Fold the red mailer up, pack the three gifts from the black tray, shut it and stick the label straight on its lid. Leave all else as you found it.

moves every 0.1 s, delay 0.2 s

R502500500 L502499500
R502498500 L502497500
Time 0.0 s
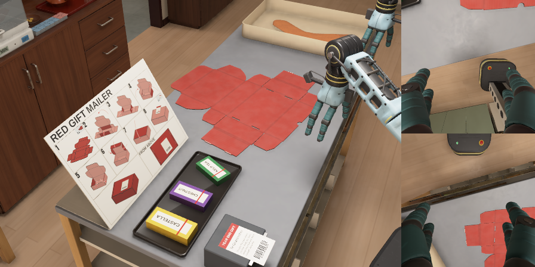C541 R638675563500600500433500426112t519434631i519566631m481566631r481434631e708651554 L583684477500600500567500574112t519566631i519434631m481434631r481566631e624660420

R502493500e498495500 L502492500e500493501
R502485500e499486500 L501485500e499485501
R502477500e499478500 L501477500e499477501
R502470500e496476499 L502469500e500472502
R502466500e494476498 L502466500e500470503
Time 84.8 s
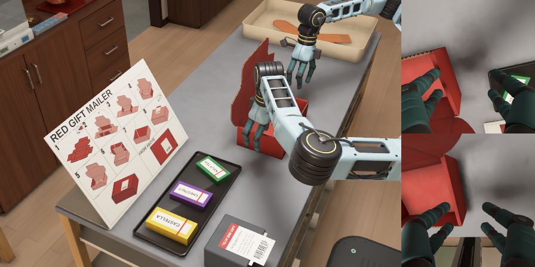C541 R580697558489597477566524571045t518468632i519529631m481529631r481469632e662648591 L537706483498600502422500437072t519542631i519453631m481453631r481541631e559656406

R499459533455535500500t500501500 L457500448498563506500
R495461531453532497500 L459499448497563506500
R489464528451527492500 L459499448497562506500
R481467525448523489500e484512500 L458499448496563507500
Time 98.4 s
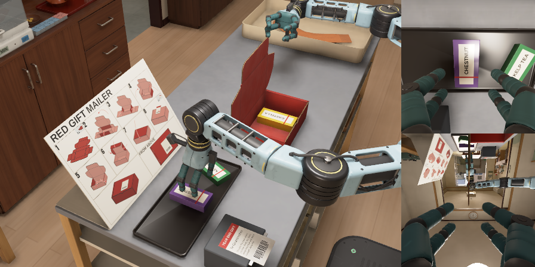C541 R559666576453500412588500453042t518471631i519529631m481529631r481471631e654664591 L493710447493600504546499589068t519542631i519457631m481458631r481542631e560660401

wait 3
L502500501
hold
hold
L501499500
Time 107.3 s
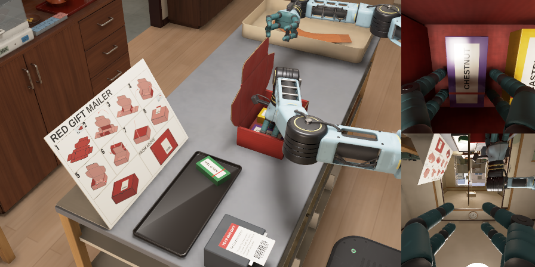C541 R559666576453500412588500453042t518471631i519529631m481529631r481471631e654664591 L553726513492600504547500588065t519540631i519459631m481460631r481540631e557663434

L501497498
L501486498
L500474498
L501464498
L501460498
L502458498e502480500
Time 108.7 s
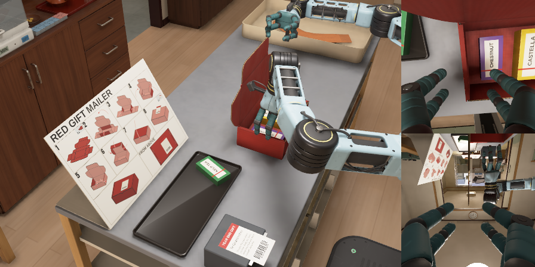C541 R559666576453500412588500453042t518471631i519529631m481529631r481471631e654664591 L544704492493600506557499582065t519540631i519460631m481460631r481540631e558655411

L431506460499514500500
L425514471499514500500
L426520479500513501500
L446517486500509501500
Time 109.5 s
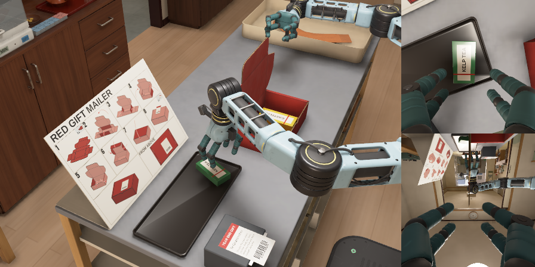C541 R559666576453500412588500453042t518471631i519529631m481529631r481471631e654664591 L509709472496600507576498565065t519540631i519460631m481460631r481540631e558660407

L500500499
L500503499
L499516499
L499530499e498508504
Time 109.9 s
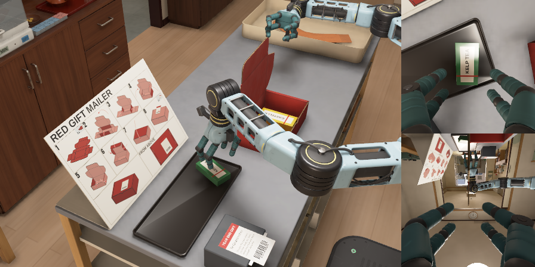C541 R559666576453500412588500453042t518471631i519529631m481529631r481471631e654664591 L508710472495600507576500565065t519540631i519460631m481460631r481540631e558660408

L499537499
L500536499
L501529499
L501521499
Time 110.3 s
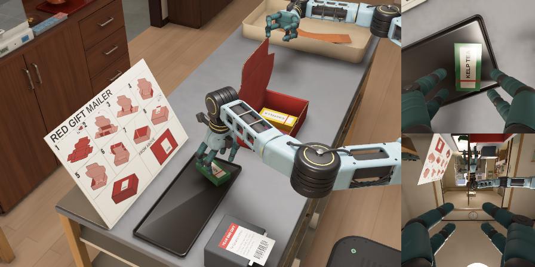C541 R559666576453500412588500453042t518471631i519529631m481529631r481471631e654664591 L507717472495600506576500565065t519540631i519460631m481460631r481540631e558662408

hold
L501505499
hold
hold
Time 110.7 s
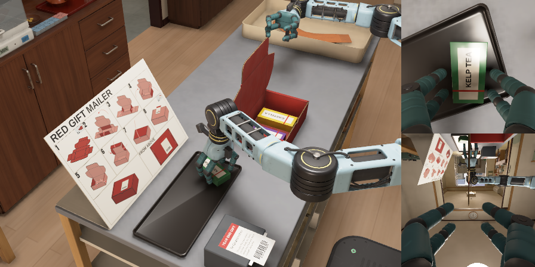C541 R559666576453500412588500453042t518471631i519529631m481529631r481471631e654664591 L507725471495600507576500565065t519540631i519460631m481460631r481540631e558665408

hold
Lt500495500i500505500m500505500r500495500
hold
Lt500495500i500505500m500505500r500495500
Lt500495500i500505500m500505500r500495500
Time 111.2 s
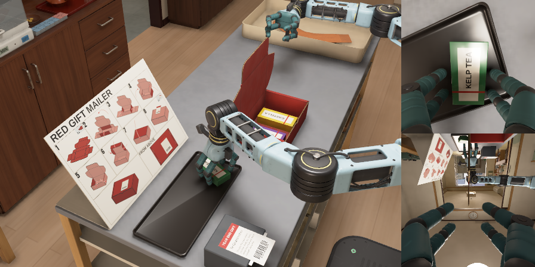C541 R559666576453500412588500453042t518471631i519529631m481529631r481471631e654664591 L507726471494600507576500565060t519538631i519461631m481461631r481538631e558665408

Lt500495500i500505500m500505500r500495500
Lt500495500i500505500m500505500r500495500
Lt499500500i500505500m500505500r500495500
Lt500497499i500506499m500506499r500494499
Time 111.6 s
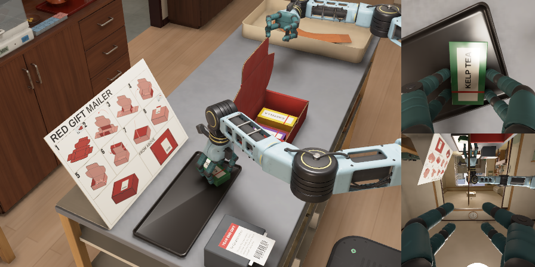C541 R559666576453500412588500453042t518471631i519529631m481529631r481471631e654664591 L507726471494600507576500565049t519532631i519467631m481467631r481533631e558665408

Lt500490498i500515497m500515497r500485497
Lt500484497i500523494m500523494r500477494
Lt500484496i500524493m500524493r500476493
Lt500485497
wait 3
L501495500
L501490500
L501482500
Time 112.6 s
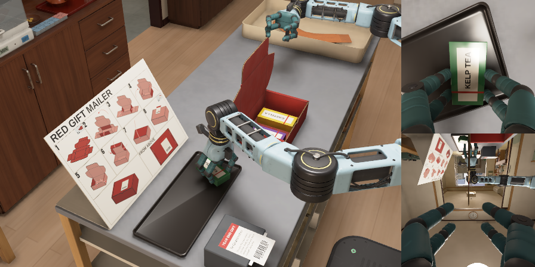C541 R559666576453500412588500453042t518471631i519529631m481529631r481471631e654664591 L507726471494600507576500565045t519530630i519469631m481469631r481530631e558665408

L504472500
L519457503500496500500
L538447506499492500500
L558449511499488500500
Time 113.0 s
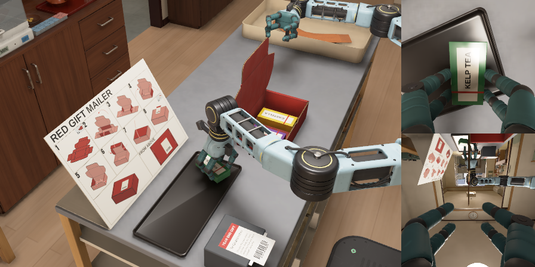C541 R559666576453500412588500453042t518471631i519529631m481529631r481471631e654664591 L507721472494600507576500565045t519530630i519469631m481469631r481530631e558664407

L570459516499487500500
L573474529500486499500
L570486543500486499500e496488524
L563495559500486499500e493488544
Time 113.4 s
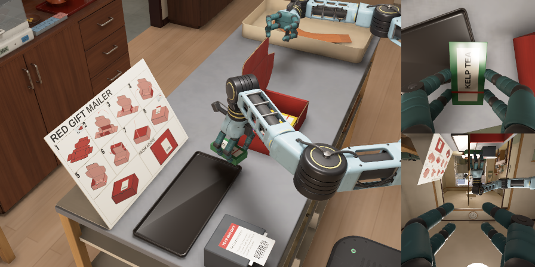C541 R559666576453500412588500453042t518471631i519529631m481529631r481471631e654664591 L522706475493600506569501572045t519530630i519469631m481469631r481530631e560658403

L556500570500486499500
L549502578500486499500
L542503578500487499500
L531502558
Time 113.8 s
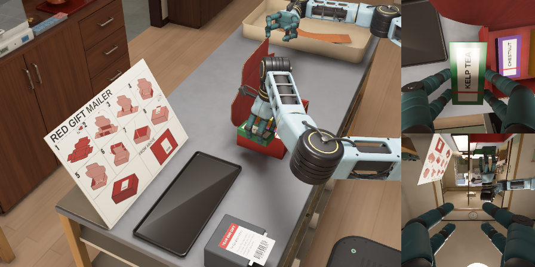C541 R559666576453500412588500453042t518471631i519529631m481529631r481471631e654664591 L542703491492600504557501582045t519530630i519469631m481469631r481530631e558654413

L519502533501495500500
L509501513
hold
hold
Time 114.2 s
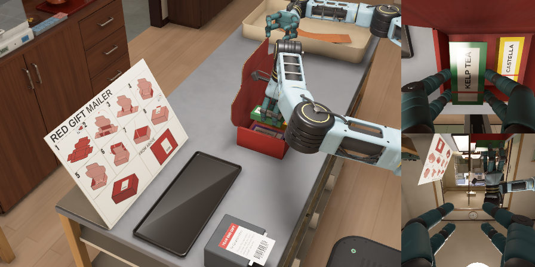C541 R559666577453500412588500453042t518471631i519529631m481529631r481471631e654664591 L552703512492600503548501588045t519530630i519469631m481469631r481530631e558653433

hold
hold
hold
L500513498
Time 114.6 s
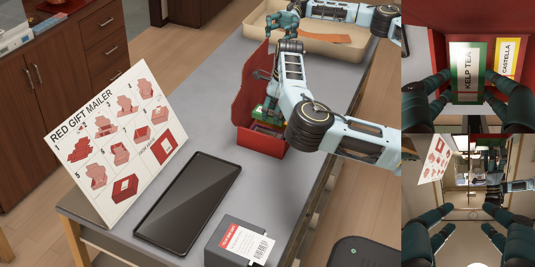C541 R559666576453500412588500453042t518471631i519529631m481529631r481471631e654664591 L553704513492600503547501588045t519530630i519469631m481469631r481530631e559653434

L500526498
L500538499
L500540499
L501533499
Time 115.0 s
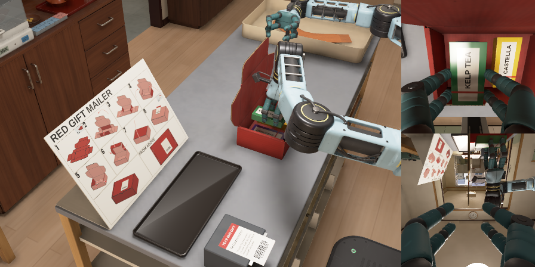C541 R559666576453500412588500453042t518471631i519529631m481529631r481471631e654664591 L553707513492600504547501588045t519530630i519469631m481469631r481530631e558655434

L501523498
L501512498
hold
hold
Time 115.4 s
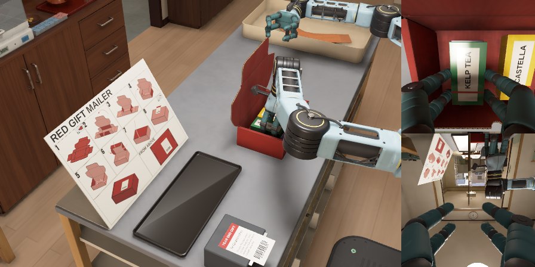C541 R559666576453500412588500453042t518471631i519529631m481529631r481471631e654664591 L553718513492600503547501588045t519530630i519469631m481469631r481530631e558660434

hold
hold
R493499482t500505500i500495500m500495500r500505500 Lt500489498i500518496m500518496r500483496
R485499466500500499500 Lt500496499i500506499m500506499r500494499
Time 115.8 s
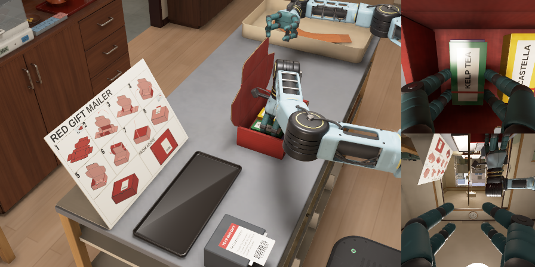C541 R559666576453500412588500453042t518471631i519529631m481529631r481471631e654664591 L553720513492600504547501588045t519530630i519469631m481469631r481530631e558660434

R478499454t500505500m500495500 Lt500501500i500499500m500499500r500501500
R476499450t500505500i500495500m500495500r500505500e487498494 L500498498t500503500i500497500m500497500r500503500e500500501
R477499453t500505500i500495500m500495500r500504500e486497494 L500491499t500505500i500495500m500495500r500505500e501494502
R481499460t500505500i500495500m500495500r500504500 L501482499t500507500i500494500m500494500r500507500e501491501
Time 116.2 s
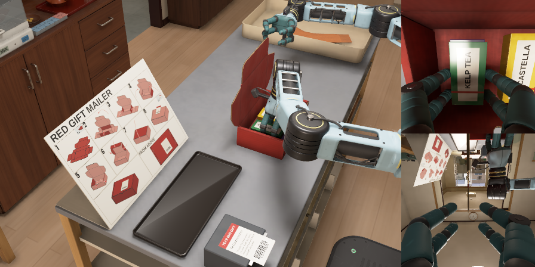C541 R553666565454500411589499454031t518477631i519524631m481524631r481476631e652664590 L553720513492600504547501588050t519533631i519466631m481466631r481533631e558660434

R487499471t500505500i500495500m500495500r500504500 L502475499t500505500
R492499482t500505500i500495500m500495500r500504500 L502472499i500498500m500498500r500503500
Rt500505500i500495500m500495500r500504500 L502471498
Rt500505500i500495500m500495500r500504500 L501470495500501500500
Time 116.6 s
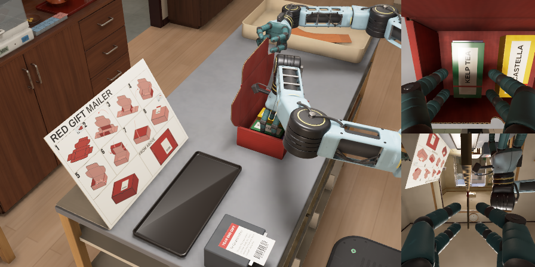C541 R548666555454500411589499454020t518483631i519519631m481519631r481480631e650663589 L553714513492600504547500588061t519538631i519461631m481461631r481538631e558658434

Rt500505500i500495500m500495500r500504500 L494464481503511498500
R502499498501500502500t500505500i500495500m500495500r500504500 L488458464506521496500
R505499495505500510500t500505500i500495500m500495500r500504500 L480453451510530496500
R508500493511500522500t500505500i500495500m500495500r500504500 L475451446512536496500
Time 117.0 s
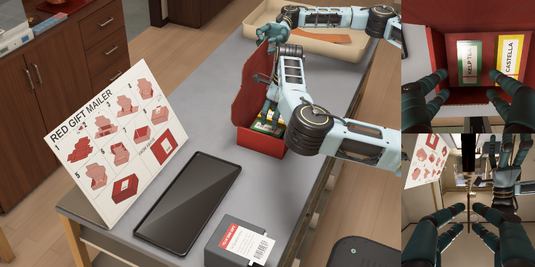C541 R547666554453500412588499453008t518489631i519513631m481513631r481485631e649663589 L552704510493600506552499585061t519539631i519461631m481461631r481538631e558654432

R514503491520500538500t500505500i500495500m500495500r500504500 L467451449514541497500
R518507490528500552500t500501500i500498500m500495500r500499500 L460451456516545498500
R519512490533500561500t500506497i500489495m500491496r500510496 L452452462519548500500
R517517491535500565500t500517489i500470481m500475483r500530482e516519505 L448455468522549502500
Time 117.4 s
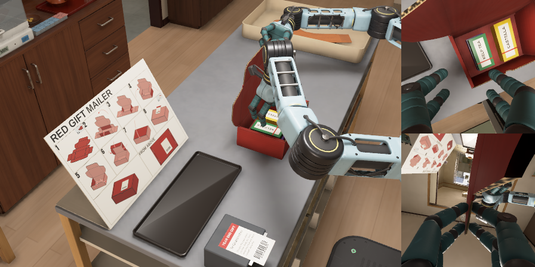C541 R550666552453500412585529455000t518494632i519510632m481507631r481487631e651665590 L544689495502598520580486558061t519539631i519461631m481461631r481538631e558653413

R514522492536500566500t500527481i500457466m500464469r500545467e512520503 L447464479525550505500
R510526495536500566500t500528479i500456461m500467469r500546462e509521501 L448476492527549507500
R506527498534500562500i500457463m500468470r500545464 L452491510529549510500
R503526500530500555500 L457503522530545512500
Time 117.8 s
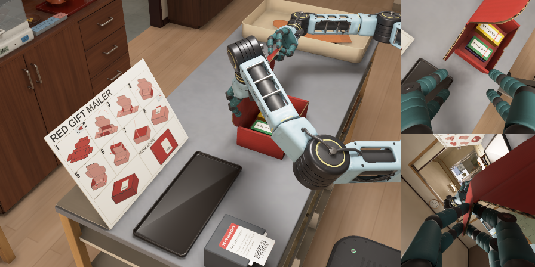C541 R556670549453500412541589478000t519496630i519509631m481499627r481487631e657671592 L528675486516591538598481504061t519539631i519461631m481461631r481538631e559655406

R500522501525500545500i500459464 L470507521523532510500
R499518501519500534500i500460465
R500512501512500521500 L494503506
hold
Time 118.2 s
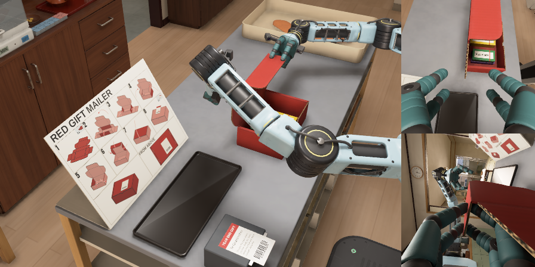C541 R556677548453499412482598509000t519495630i519507630m481500628r481488631e659677592 L516674491529580553590496457061t519539631i519461631m481461631r481538631e557657417

L500501501501501501500
hold
R499504501 L500501501500500500500
hold
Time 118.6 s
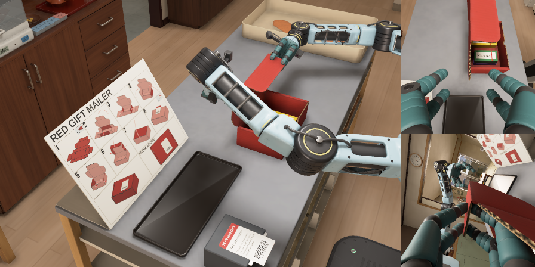C541 R556679548453499412469594516000t519495630i519507630m481500628r481488631e659679591 L515675492529579554588500453061t519539631i519461631m481461631r481538631e557658419

hold
R500504501
hold
L500499501
hold
L500500501
hold
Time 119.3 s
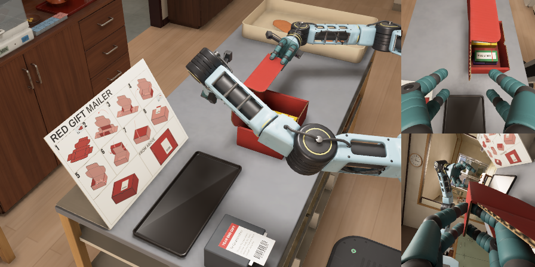C541 R556679548453499412469594516000t519495630i519507630m481500628r481488631e658679591 L515674492529579554589499454061t519539631i519461631m481461631r481538631e557657420

hold
R501499500493499486500t500516491i500477486m500481487r500525486 Lt500489501i500511500m500511500r500490500
R502493500485499472500t500499500i500499500m500499500r500499500 Lt500490500i500514499m500514499r500486499
R501487500478500458500t500498500i500502500m500502500r500498500e500483503 Lt500496500i500504500m500504500r500496500
R501483501474500450500t500497500i500504500m500504500r500496500 Lt500498500i500502500m500502500r500498500
